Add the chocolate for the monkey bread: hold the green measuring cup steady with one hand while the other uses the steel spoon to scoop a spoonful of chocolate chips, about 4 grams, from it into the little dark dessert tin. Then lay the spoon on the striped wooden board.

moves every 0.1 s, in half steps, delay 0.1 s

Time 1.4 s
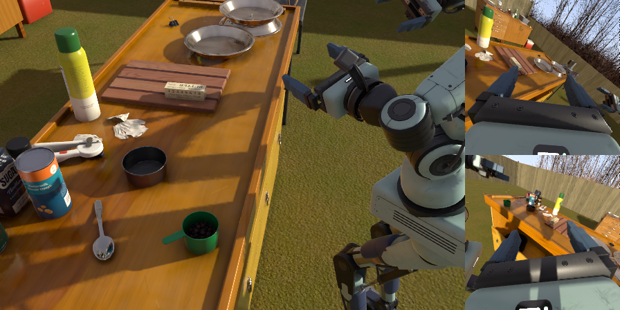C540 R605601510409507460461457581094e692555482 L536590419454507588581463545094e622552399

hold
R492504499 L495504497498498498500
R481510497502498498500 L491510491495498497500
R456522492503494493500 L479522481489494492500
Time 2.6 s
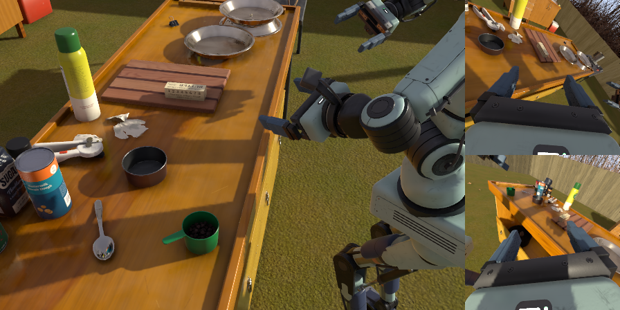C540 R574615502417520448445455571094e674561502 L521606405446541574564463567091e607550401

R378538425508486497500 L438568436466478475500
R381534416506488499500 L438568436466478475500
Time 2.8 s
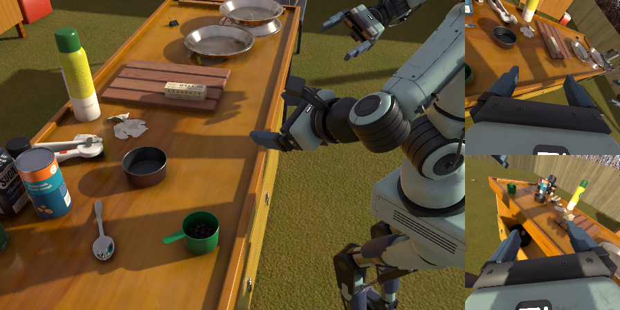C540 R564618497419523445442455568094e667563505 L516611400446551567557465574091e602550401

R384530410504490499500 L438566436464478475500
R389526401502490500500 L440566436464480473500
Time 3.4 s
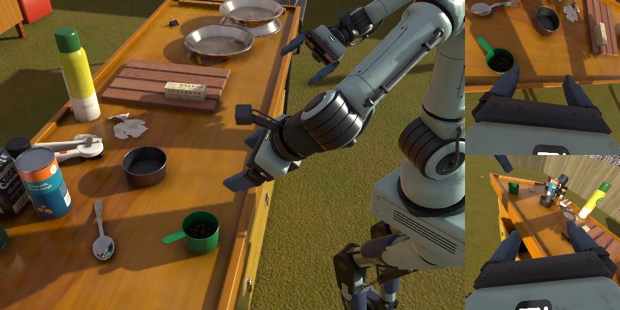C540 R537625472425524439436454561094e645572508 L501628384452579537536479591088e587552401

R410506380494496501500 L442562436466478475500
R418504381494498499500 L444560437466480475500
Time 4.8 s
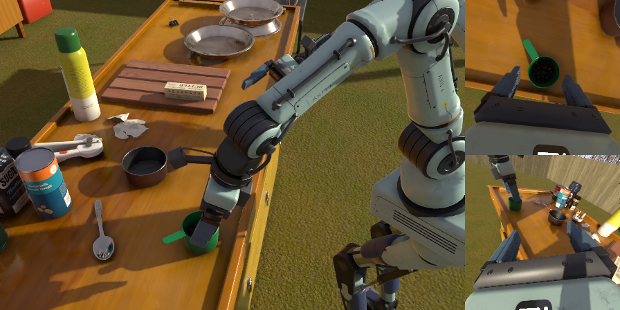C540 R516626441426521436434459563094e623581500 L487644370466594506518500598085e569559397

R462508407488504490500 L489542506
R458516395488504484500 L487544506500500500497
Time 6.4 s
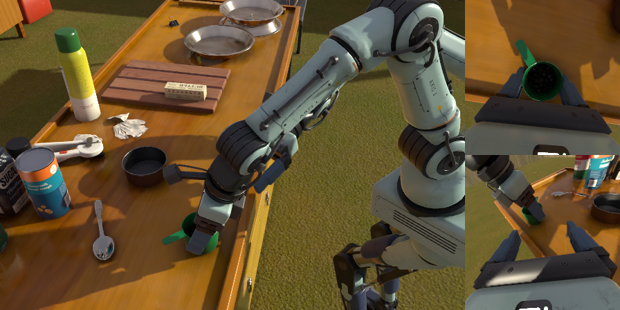C540 R504640397431534436432500573094e602597476 L485652371466594506518500598068e564562396

L503500504
L503498508
L509498517
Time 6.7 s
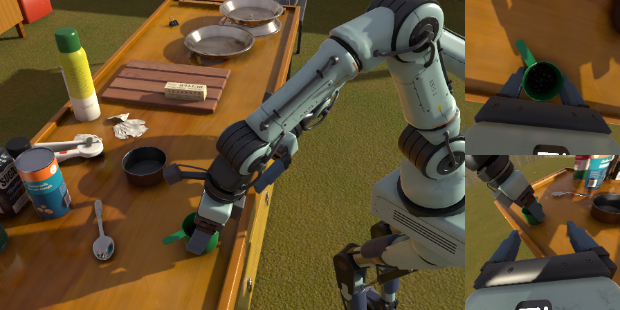C540 R504640397431534436432500573094e602597476 L485652371466594506518500598068e564561396

L510498525
L515498532
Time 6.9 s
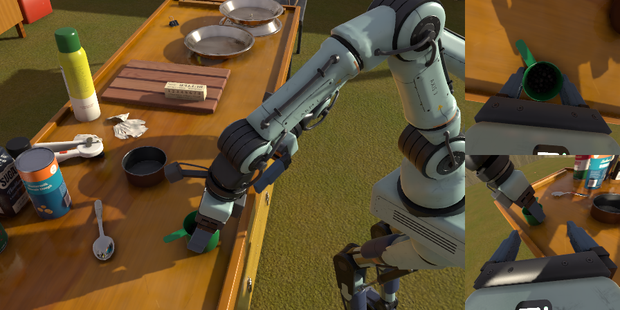C540 R504640397431534436432500573094e602597476 L486652372466594506518500598068e565561396

L517500536
L517500536
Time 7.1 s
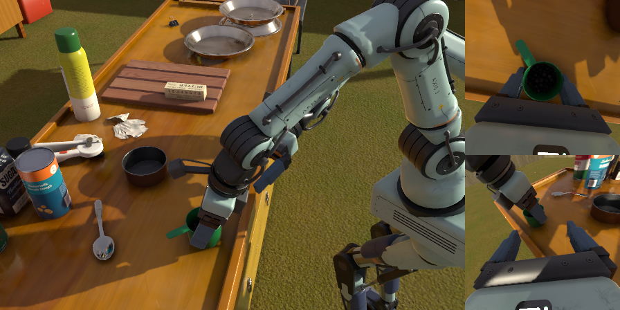C540 R504640397431534436432500573094e602597476 L487652375466594506518500598068e567560397

L517502534
L512502527
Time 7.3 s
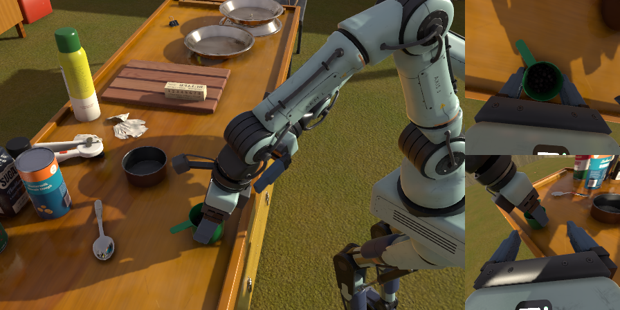C540 R504640397431534436432500573094e602597476 L488652378466594506518500598068e568559398

L509500519500500500516
hold
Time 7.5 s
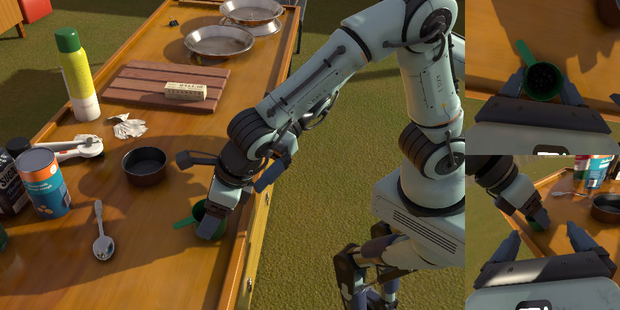C540 R504640397431534436432500573094e602597476 L489652380466594506518500598084e569558398

hold
hold
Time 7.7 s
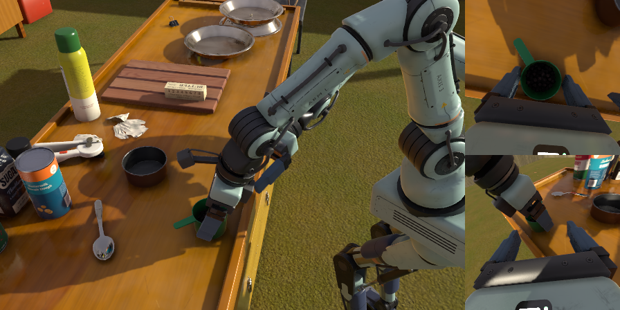C540 R504640397431534436432500573094e602597476 L490652380466594506518500598084e570558398

hold
hold
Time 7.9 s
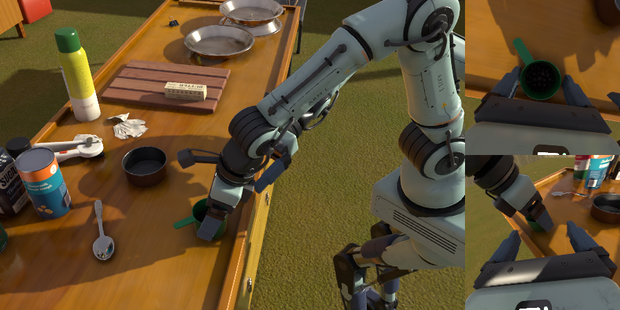C540 R504640397431534436432500573094e602597476 L490652380466594506518500598084e570558398

L502490500
L504476499500500500497
L504456499498502500500
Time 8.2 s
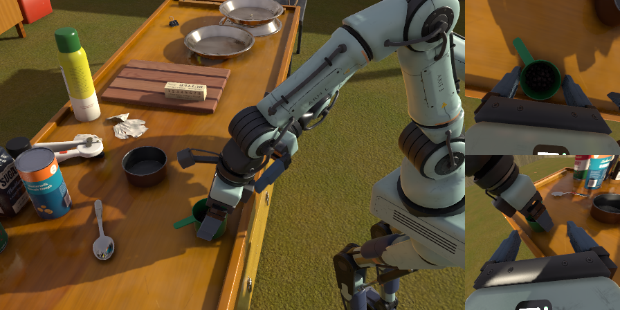C540 R504640397431534436432500573094e602597476 L490652380466594506518500598084e570558398

L502440498496506499497
L486436500492514499500
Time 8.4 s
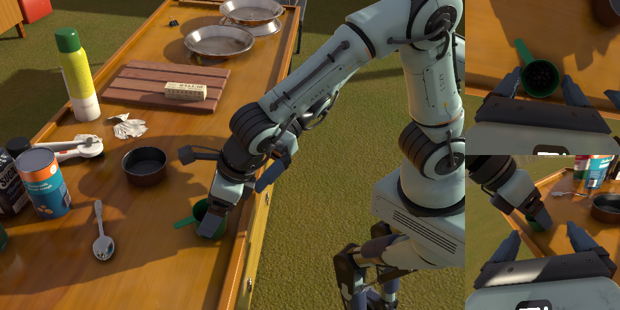C540 R504640397431534436432500573094e602597476 L490648380466594506518500598078e572557399

L468442501488522498497
R500502498 L444458502484532498500
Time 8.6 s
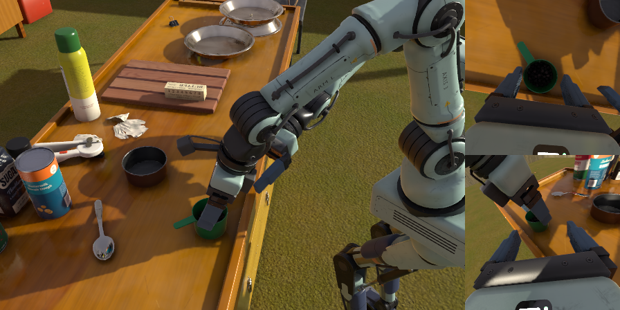C540 R504640397431534436432500573094e602597476 L489643380467594505522502598075e573557399

R497502496 L428476503480538499497
R495504491 L418488504478542499500
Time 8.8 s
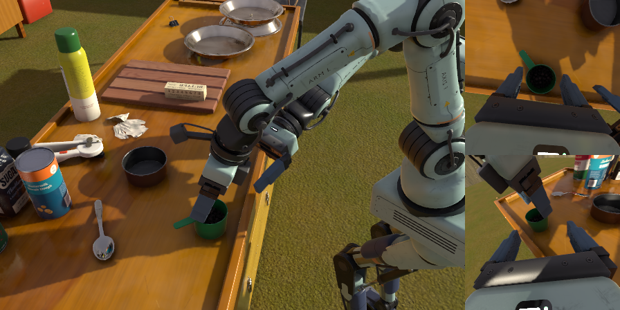C540 R504640397431534436432500573094e602597476 L485640380468595504530506595072e570558398

R489506483 L413496503476544500497
R486508476498500500500 L411502503476544500500
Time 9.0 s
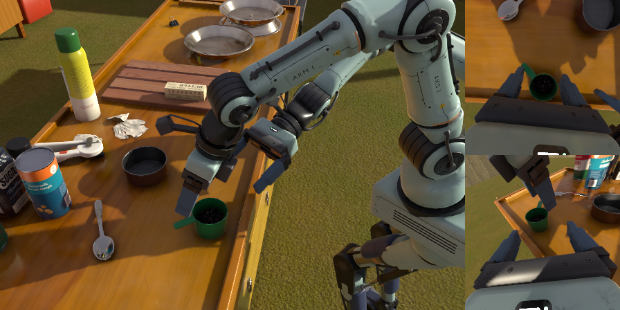C540 R503641397431534436432500573094e601598476 L479639381468595502540512591069e565561398

R483510468 L410506503476546500497
R479510465 L410512505476546500500
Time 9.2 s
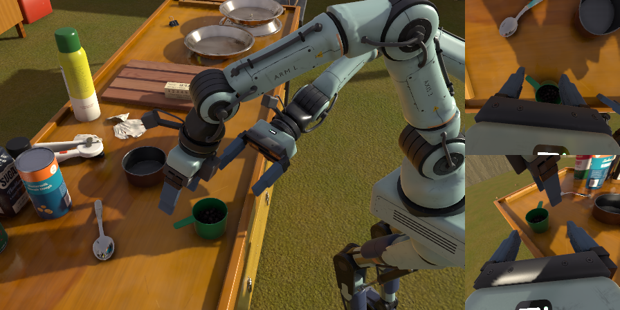C540 R502641395431534436432500573094e600600474 L472639381469595499551517584066e559564398

R478512463 L411516503476546500497
R479512465498500502500 L412522505476544500500
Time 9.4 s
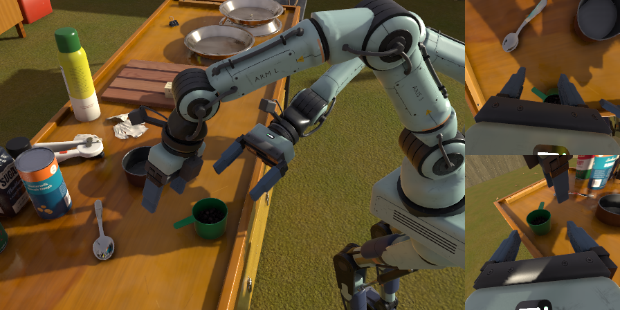C540 R501642392431534436432500573094e598603473 L465640381469595497561522576063e553569397

R479510469 L411526503476544500497
R484508474 L412532505476544500500e426580495
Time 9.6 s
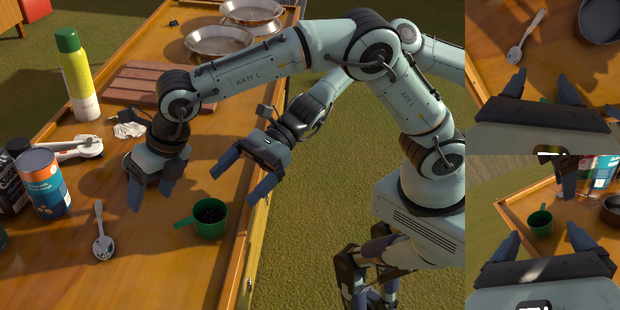C540 R499643388431533436432500573094e597606471 L456642381469595494572528564060e548574397

R487506482 L411536503476544500497
L416538504478542499500
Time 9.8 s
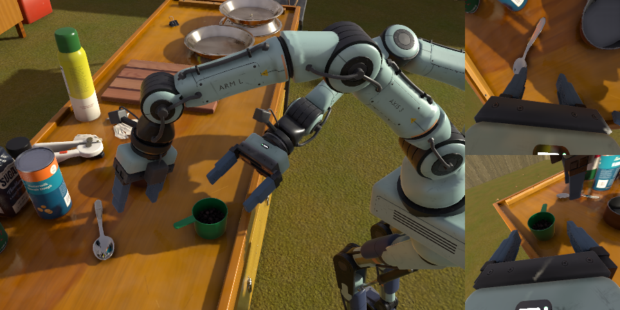C540 R498644387431533436432500573094e596610470 L451644382468595492577530555057e542581397

L423536501480538499497
L438530503484530500500
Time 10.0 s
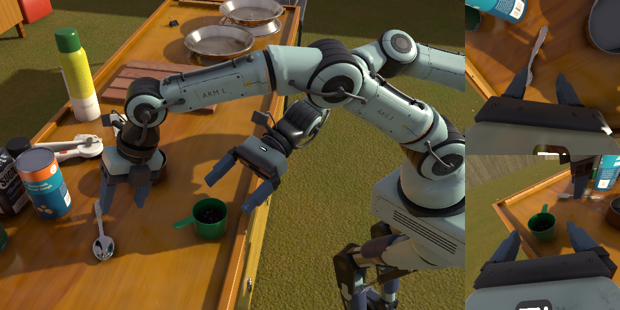C540 R497644386431533436432500573094e596611469 L444647382468594490583533544054e536588397

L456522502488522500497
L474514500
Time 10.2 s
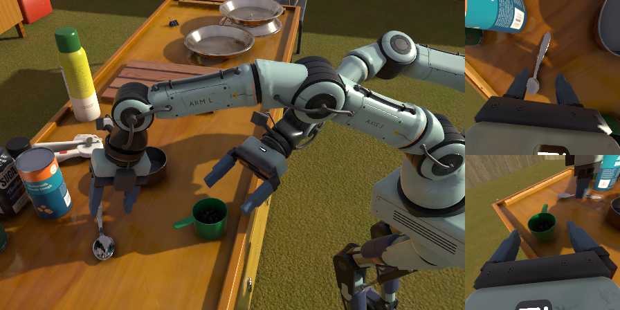C540 R497644386431532436432500573094e596611469 L440649382467594489587535536051e533595397

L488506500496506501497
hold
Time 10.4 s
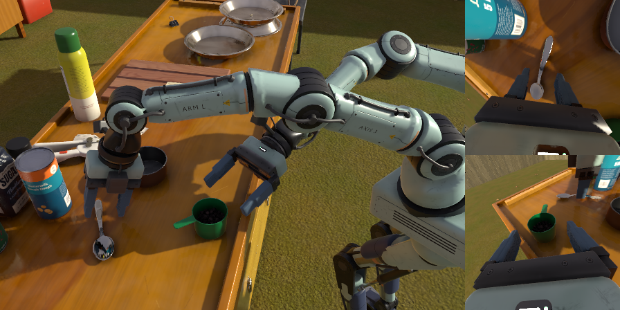C540 R497644386431532436432500573094e596611469 L438650382467594488588535532048e531597398

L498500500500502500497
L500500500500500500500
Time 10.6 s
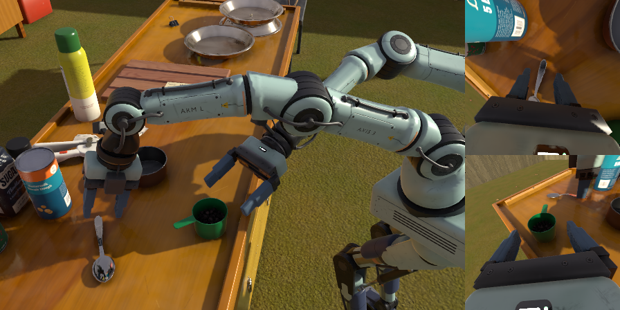C540 R497644386431532436432500573094e596611469 L437650382467593488588536531045e531597398

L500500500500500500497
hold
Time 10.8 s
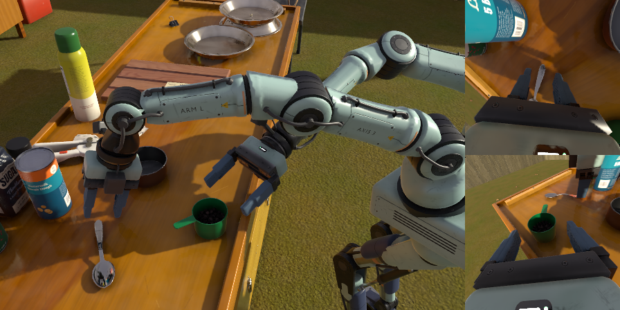C540 R497644386431532436432500573094e596611469 L437650382467594488588535531042e531598398

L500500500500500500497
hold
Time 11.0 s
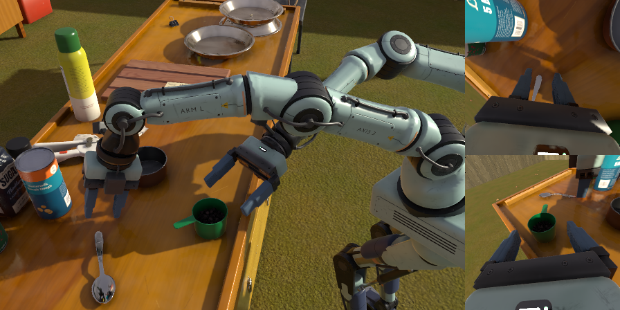C540 R497644386431532436432500573094e596611469 L437650382467593488588536531039e531598398

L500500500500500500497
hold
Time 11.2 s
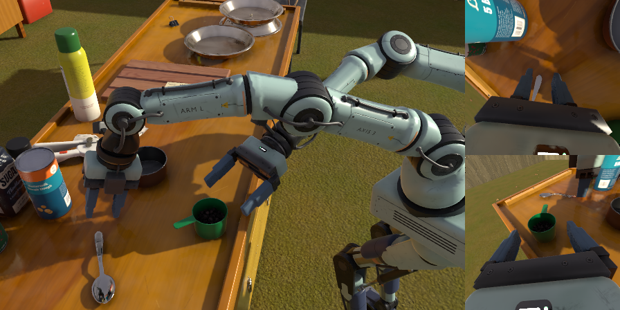C540 R497644386431532436432500573094e596611469 L437650382467593488588535531036e531598398

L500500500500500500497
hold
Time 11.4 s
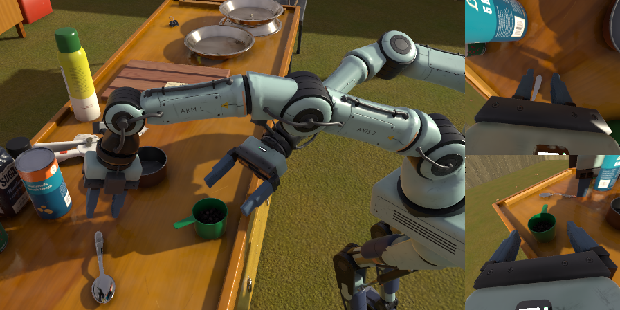C540 R497644386431532436432500573094e596611469 L437651382467593488588536531033e531598398

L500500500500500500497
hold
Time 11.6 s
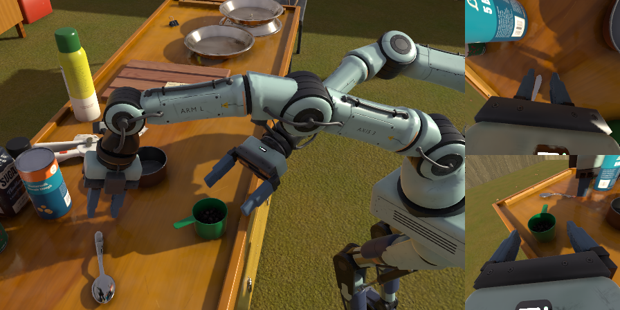C540 R497644386431532436432500573094e596611469 L437650382467593488588535531030e531598398

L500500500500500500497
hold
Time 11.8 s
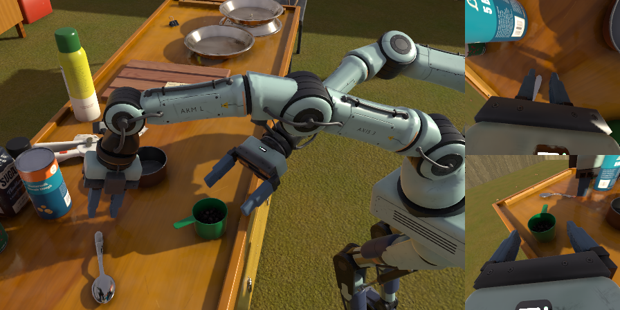C540 R497644386431532436432500573094e596611469 L437651382467593488588536531027e531598398

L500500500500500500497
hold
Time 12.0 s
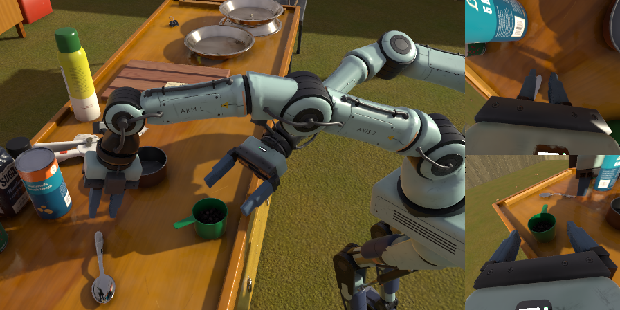C540 R497644386431532436432500573094e596611469 L437651382467593488588536531024e531598398

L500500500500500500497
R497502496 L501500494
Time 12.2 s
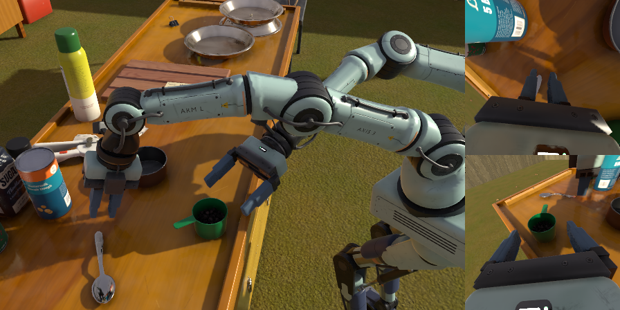C540 R497644386431532436432500573094e596611469 L437651382467593488588536531021e531598398

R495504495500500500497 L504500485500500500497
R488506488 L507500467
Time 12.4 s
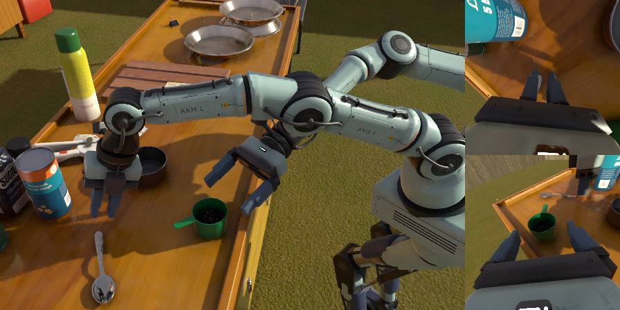C540 R497644386431532436432500573091e596611469 L437651381467593488588536531018e531598397

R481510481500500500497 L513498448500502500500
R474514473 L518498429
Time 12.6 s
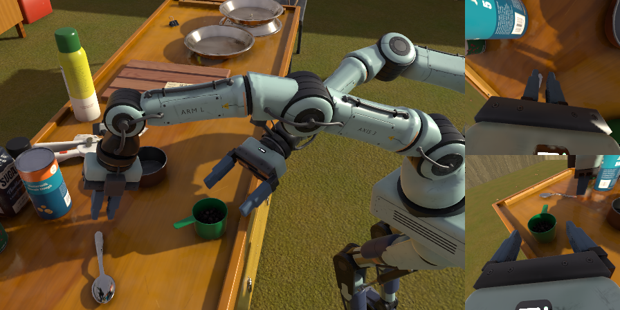C540 R496644385431532436432500573088e595614468 L438650379467593488588536531018e532597396

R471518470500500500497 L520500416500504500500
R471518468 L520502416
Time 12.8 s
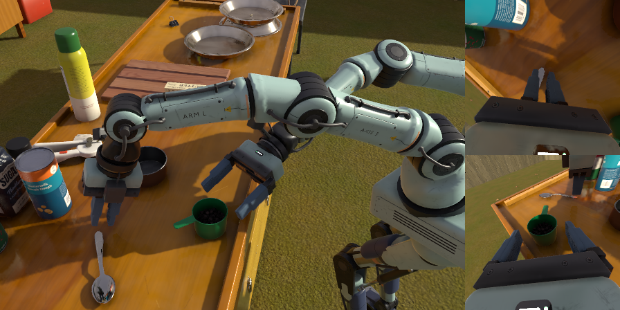C540 R494645383431532436432500573085e594619465 L439650374467593488588536531018e533596393

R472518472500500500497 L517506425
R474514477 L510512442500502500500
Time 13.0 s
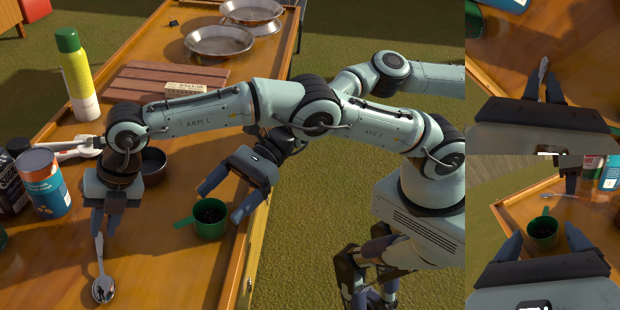C540 R492647380431533436432500573082e593624461 L441651367466593488589536530018e534596390

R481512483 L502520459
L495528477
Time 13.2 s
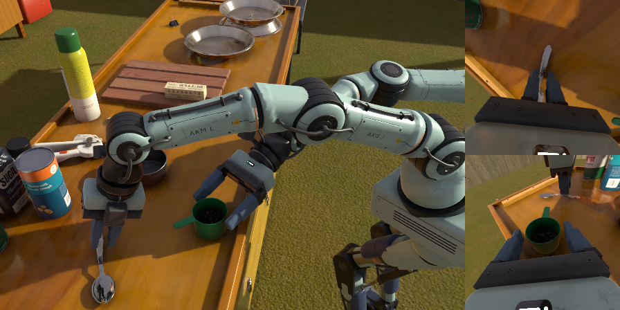C540 R490648378431533436432500573082e593627457 L442652362466593489589536529018e534597388

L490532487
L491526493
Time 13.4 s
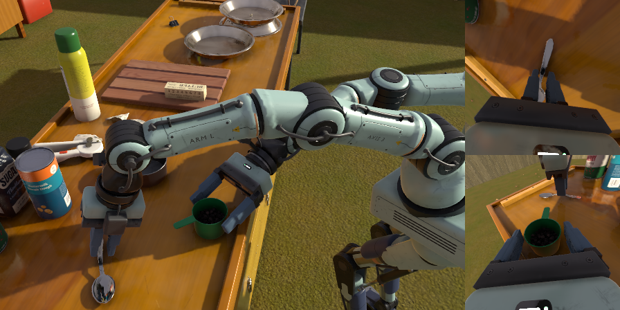C540 R489649378431533436432500573082e593628456 L441654361466594489589535529018e533599387

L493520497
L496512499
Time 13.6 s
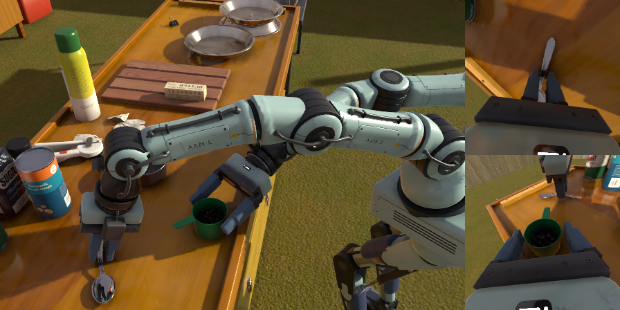C540 R489649378431533436432500573082e593628456 L440656360467594489589535529018e532601387

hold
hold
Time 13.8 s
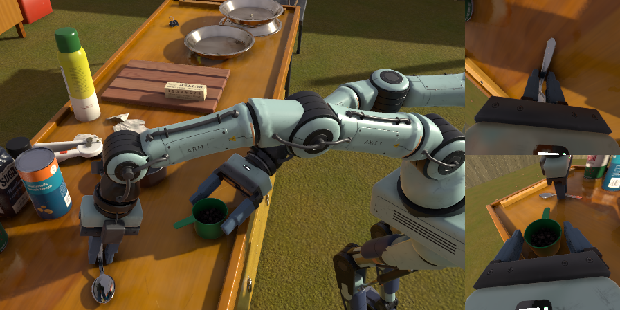C540 R489649378431533436432500573082e593628456 L440657360466593489589536529018e532601387

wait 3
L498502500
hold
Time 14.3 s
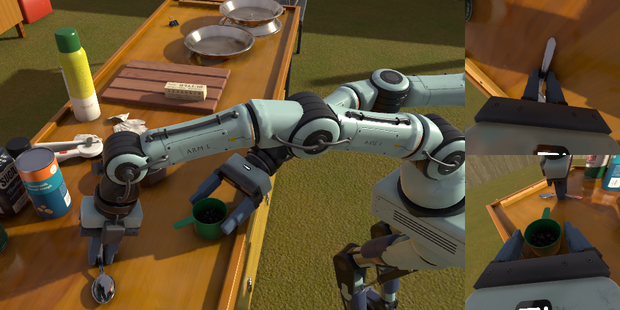C540 R489649378431533436432500573082e593628456 L440657360466593489589536529018e532601387

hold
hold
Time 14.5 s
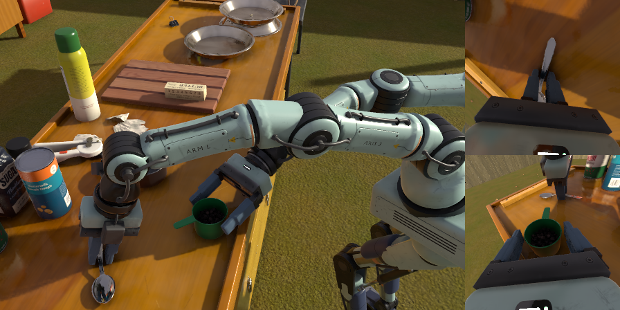C540 R489649378431532436432500573082e593628456 L440657360466594489589535529018e532602387

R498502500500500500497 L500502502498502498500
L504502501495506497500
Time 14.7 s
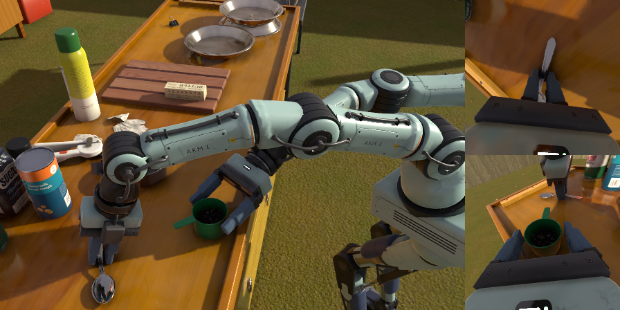C540 R489649378431532436432500573079e593628456 L440657360467594488589535529018e532602387

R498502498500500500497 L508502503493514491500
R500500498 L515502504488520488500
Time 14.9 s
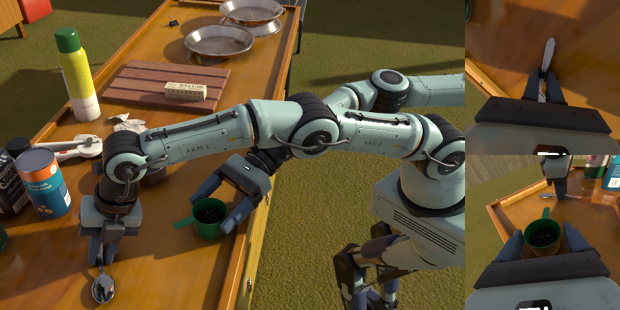C540 R489649378431532436432500573076e593628455 L440657360467594488590535526018e532602387

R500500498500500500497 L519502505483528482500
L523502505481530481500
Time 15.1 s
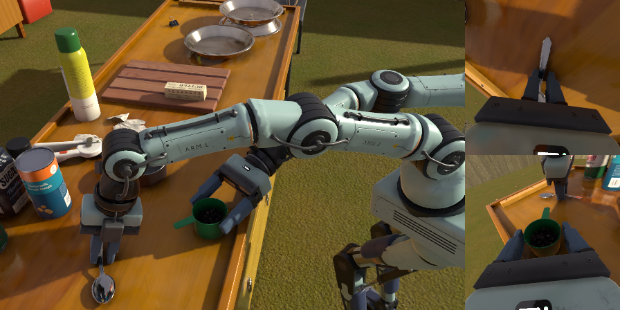C540 R489649378431532436432500573073e593628455 L442657361471595485594531517018e532602388

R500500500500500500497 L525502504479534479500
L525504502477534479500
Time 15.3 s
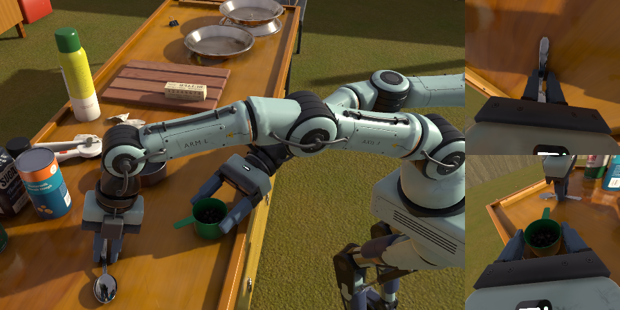C540 R489649378431532436432500573070e593628455 L443657361474595483596528509018e531602389

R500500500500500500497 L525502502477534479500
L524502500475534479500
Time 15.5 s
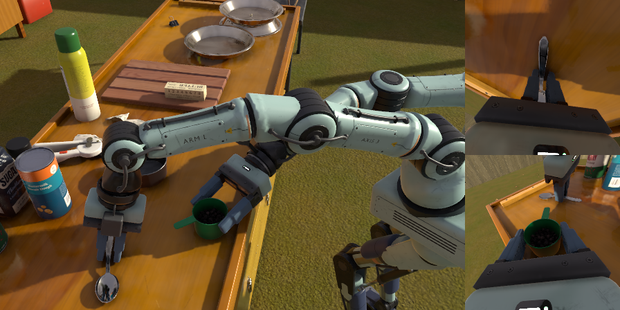C540 R489649378431533436432500573068e593628455 L445657361477595480597523499018e531600390

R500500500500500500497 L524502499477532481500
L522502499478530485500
